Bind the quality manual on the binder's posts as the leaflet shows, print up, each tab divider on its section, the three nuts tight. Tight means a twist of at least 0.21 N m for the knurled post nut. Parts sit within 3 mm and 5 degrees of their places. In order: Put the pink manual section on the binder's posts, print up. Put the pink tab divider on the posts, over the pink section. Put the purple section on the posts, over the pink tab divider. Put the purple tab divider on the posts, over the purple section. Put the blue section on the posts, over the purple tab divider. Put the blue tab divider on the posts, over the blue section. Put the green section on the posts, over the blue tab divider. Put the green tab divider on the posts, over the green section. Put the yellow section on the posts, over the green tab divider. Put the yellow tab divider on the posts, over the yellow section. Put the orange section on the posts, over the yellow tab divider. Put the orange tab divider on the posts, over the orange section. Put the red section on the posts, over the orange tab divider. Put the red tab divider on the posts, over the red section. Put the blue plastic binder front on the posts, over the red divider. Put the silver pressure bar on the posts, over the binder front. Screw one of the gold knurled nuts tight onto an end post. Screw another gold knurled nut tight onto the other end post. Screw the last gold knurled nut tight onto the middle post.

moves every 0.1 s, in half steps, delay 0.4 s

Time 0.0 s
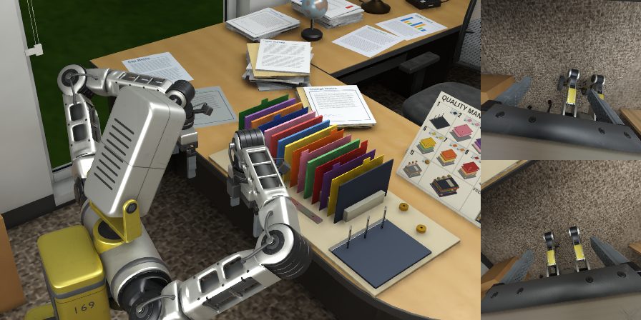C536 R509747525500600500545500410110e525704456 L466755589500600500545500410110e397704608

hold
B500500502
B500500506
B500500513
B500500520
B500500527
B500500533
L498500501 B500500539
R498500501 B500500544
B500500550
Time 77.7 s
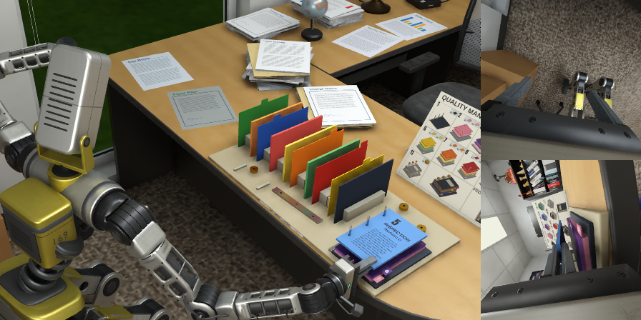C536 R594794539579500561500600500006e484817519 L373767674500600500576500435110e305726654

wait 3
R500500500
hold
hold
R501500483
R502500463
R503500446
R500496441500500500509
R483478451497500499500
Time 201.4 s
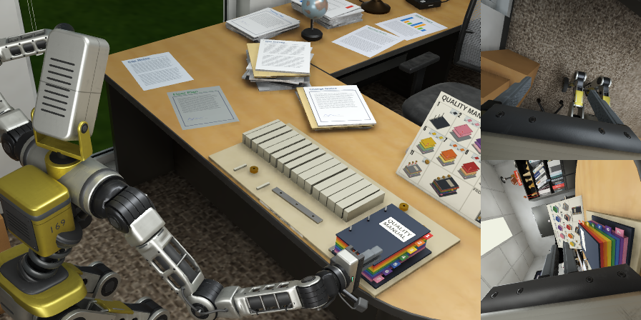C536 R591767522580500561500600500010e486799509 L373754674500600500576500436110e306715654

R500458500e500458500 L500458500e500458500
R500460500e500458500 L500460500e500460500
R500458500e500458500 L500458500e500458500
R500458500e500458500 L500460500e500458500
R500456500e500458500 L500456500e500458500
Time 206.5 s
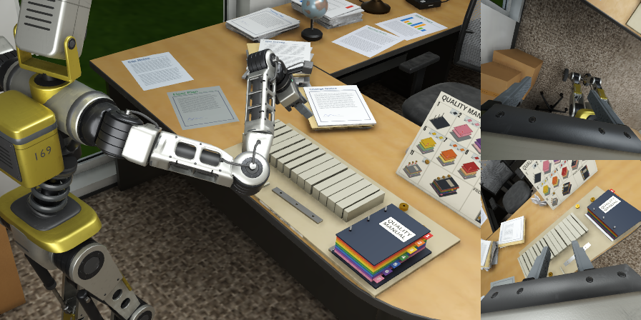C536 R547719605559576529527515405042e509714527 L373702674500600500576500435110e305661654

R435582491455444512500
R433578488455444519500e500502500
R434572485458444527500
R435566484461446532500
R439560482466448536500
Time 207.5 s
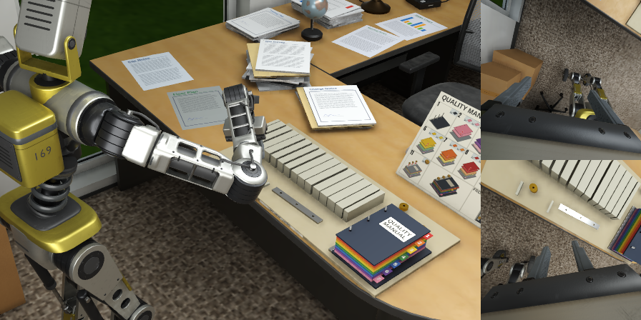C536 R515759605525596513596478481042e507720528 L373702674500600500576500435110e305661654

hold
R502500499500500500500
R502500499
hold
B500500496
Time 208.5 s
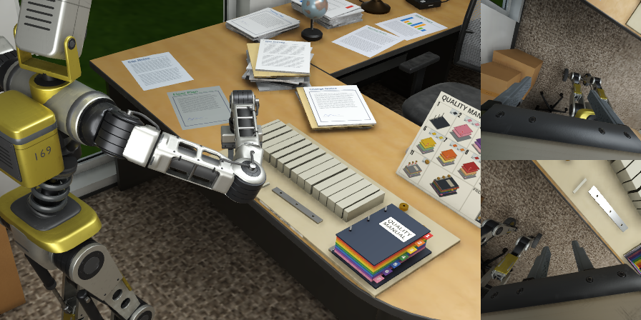C536 R506767602500600500600500509042e507722530 L373702674500600500576500435110e306661654

B500500440
B500500433
R499500498 B500500428
B500500423
B500500420
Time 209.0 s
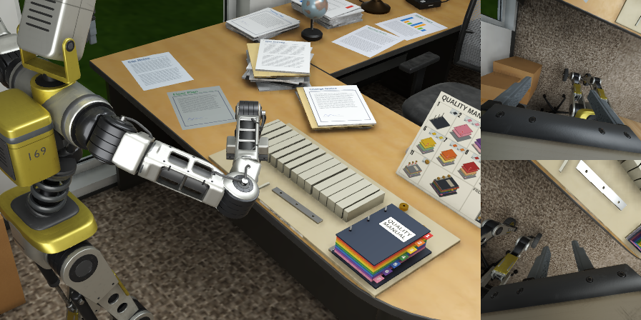C536 R510767588500600500600500497042e501722515 L386702674500600500569500427110e319661664

L502500499 B500500419
B500500419
B500500419
B500500422
B500500426
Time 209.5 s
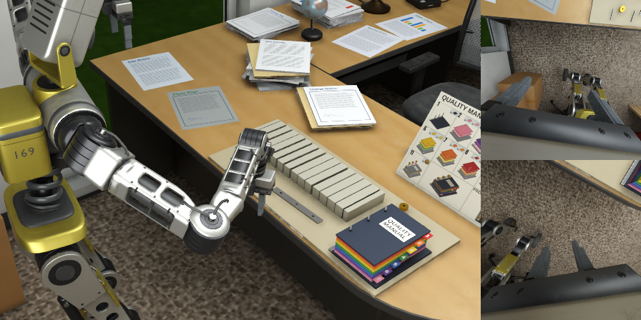C536 R512766551500600500595500469042e485722485 L419702670500600500545500410110e349661678

R500500500 B500500432
L498500501 B500500438
B500500446
B500500455
R501500502 B500500464
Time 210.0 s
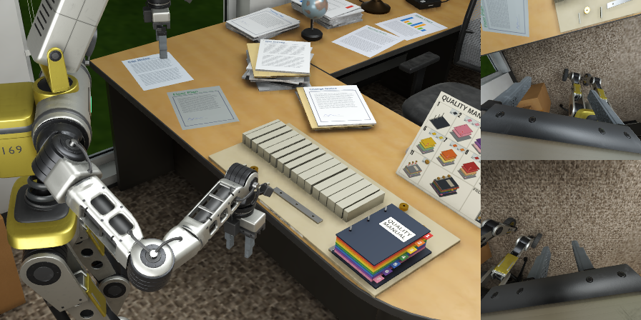C536 R504767516500600500582500442042e458722460 L449702656500600500517500401110e385660684

L498500501 B500500474
B500500484
R501500502 B501500494
L499500503 B508500500
B518500501
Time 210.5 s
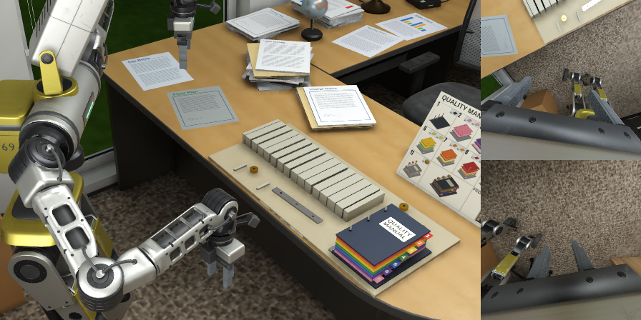C536 R493767494500600500569500428042e438722449 L466702642500600500498500400110e408660683

B530500500
B541500499
B551500499
B558500499
B563500499
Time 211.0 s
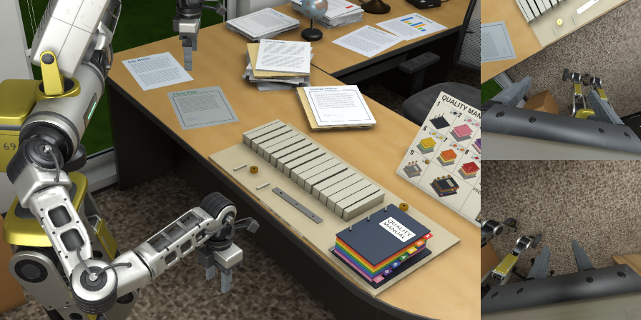C536 R494766492500600500568500426042e439722447 L471701640500600500495500400110e414661682

B566500499
B567500500
B566500500
B563500499
B557500499
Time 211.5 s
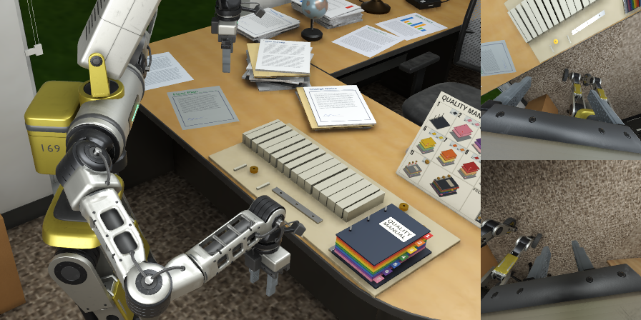C536 R522767490500600500567500426042e466722446 L499702639500600500495500400110e442661681

B550500499
B541500500
B531500500
B519500500
hold
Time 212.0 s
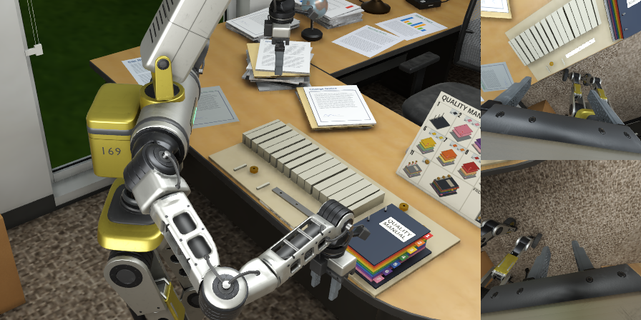C536 R556767488500600500567500426042e500722444 L533702637500600500495500400110e476661679

B501500505
B499500513
L500500500 B500500523
R501500502 B501500532
L498500501 B501500541
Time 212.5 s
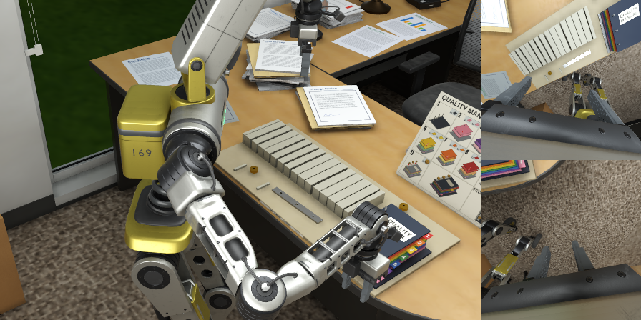C536 R570767487500600500567500426042e514722443 L548702636499600500495500400110e491661678

R501500502 B500500549
R501500502 B500500557
B500500564
B500500570
L498500501 B500500574
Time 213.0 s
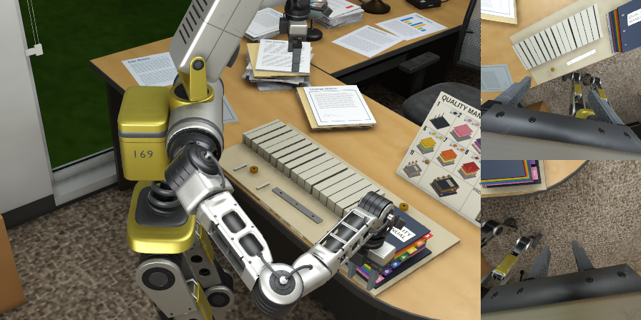C536 R576767497500600500574500432042e524722448 L539702643500600500504500400110e479661680

B500500578
B500500581
R501500502 B500500583
B500500583
B500500583
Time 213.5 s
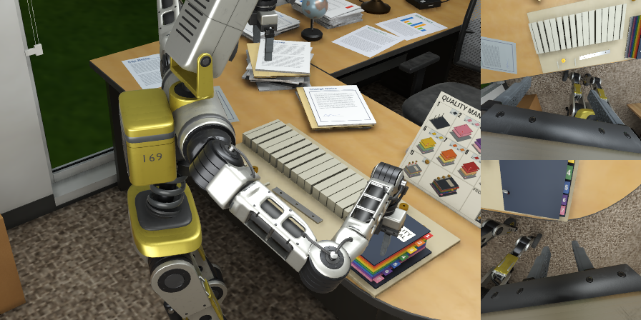C536 R587767526500600500588500452042e549722466 L516702659500600500528500404110e449661680

B500500581
B500500578
B500500574
B500500569
B500500563
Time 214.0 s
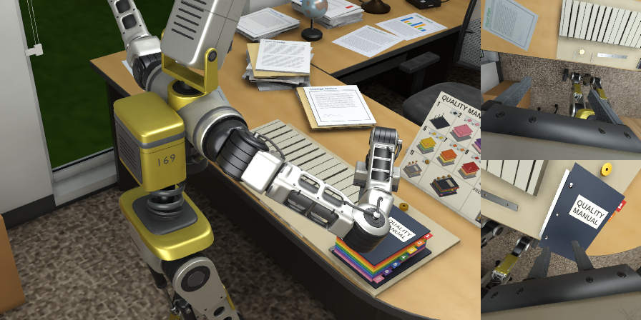C536 R591767564500600500598500481042e572722495 L483702669500600500555500417110e413662669

R499500498 B500500556
B500500549
L502500499 B500500541
R502500499 B500500532
L503500501 B500500522
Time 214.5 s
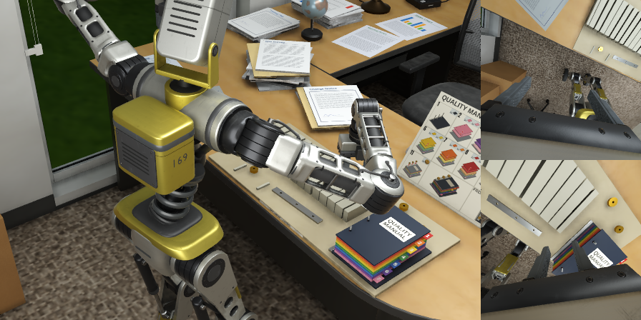C536 R586767594500600500600500505042e585722526 L456702670500600500574500433110e385662651

R502500499 B500500513
R501500497
hold
hold
hold
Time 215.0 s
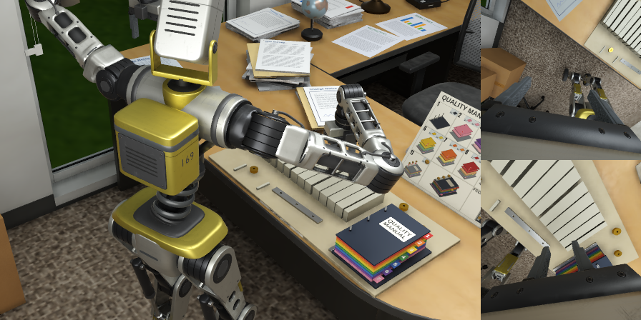C536 R578767613500600500598500521042e588722543 L438702667500600500584500446110e373661639

R487512499500494500500
R471526495500486500500
R451544493500476500500
R435558491500468500500
R426568488500464500500
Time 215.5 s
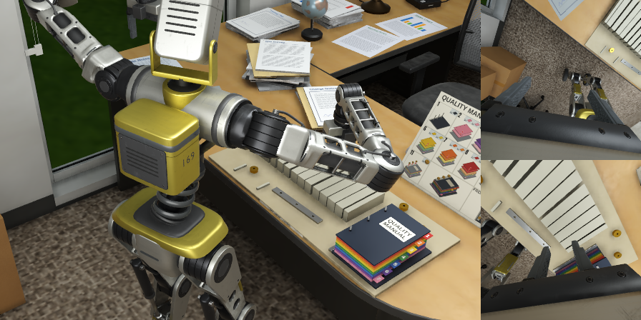C536 R578767614500600500598500522042e589722543 L437702667500600500584500446110e373661638

R423570487500462500500
R426570488500464500500
R430566490501466502500
R451556493501476502500
R473542496500488500500
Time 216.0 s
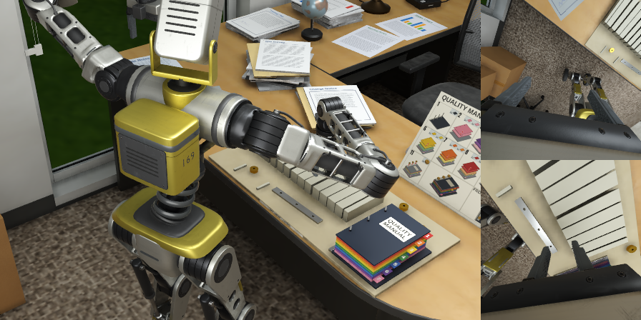C536 R566777612500600500591500541042e586728543 L437702667500600500584500446110e373661638

R490524499500496500500
R497508499
hold
hold
hold
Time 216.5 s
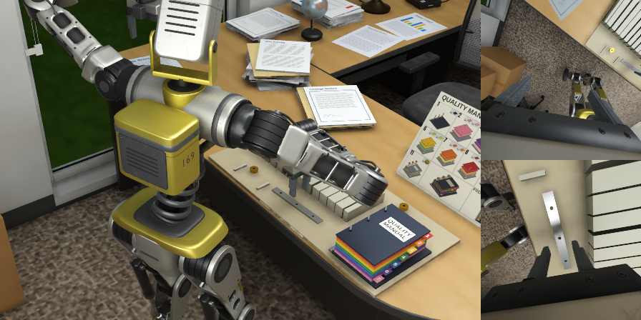C536 R549795610500600500576500565042e581735545 L437702667500600500584500446110e373661638

hold
R502500499
hold
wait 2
R500514500
R500530500
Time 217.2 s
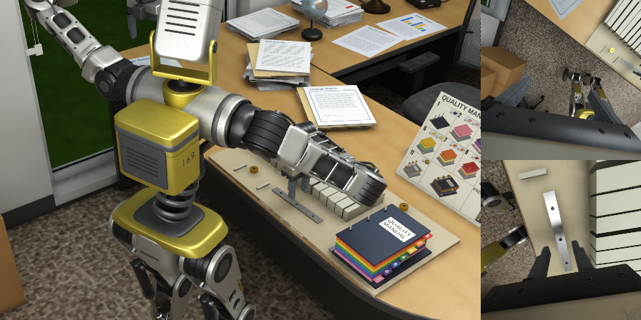C536 R549796610500600500576500565042e581736545 L437702667500600500584500446110e373661638

R499540498
R500540500
R498536501500498500500
R498530501
R500518500
hold
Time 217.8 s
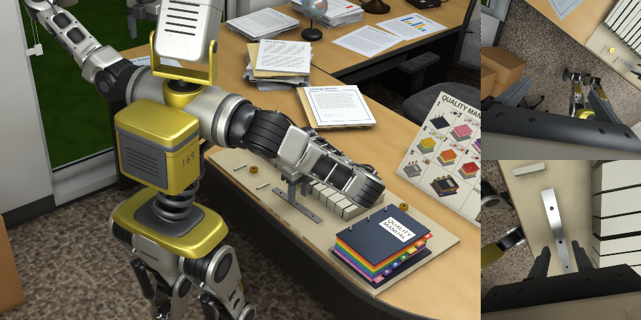C536 R549800610500600500576500565042e580737545 L437702667500600500584500446110e372661638

hold
R500502500500500500460
R500502500500500500460
R500502500500500500463
hold
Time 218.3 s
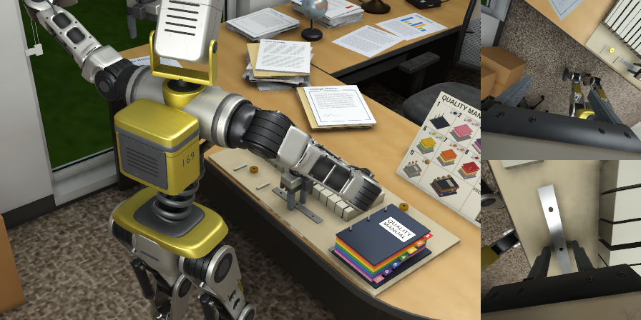C536 R549807610500600500575500566042e579739545 L437702667500600500584500446110e373661638

hold
hold
R500484500
R502462499
R505430497500498500500
R511414491500490500500
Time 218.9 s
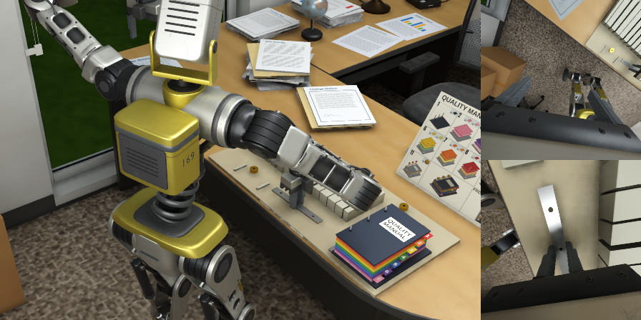C536 R549807610500600500575500566021e579739545 L437702667500600500584500446110e373661638

R537424472500466500500
R563448450498440501500
R581466437498426501500
R586476434500420500500
R586480434500418500500
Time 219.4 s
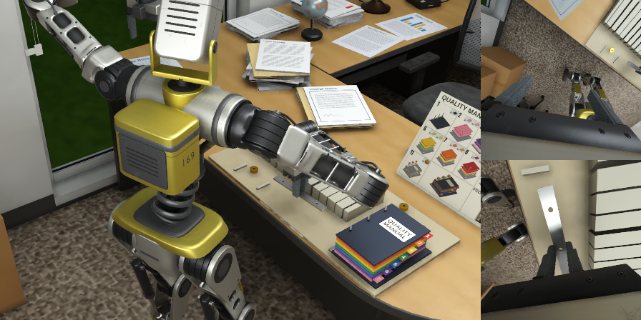C536 R551792608500600501571499570021e582735544 L437702667500600500584500446110e373661638

R586480434500418500500
R588478433500418500500
R588478433500420500500
R582480436500422500500
R577486442499428498500
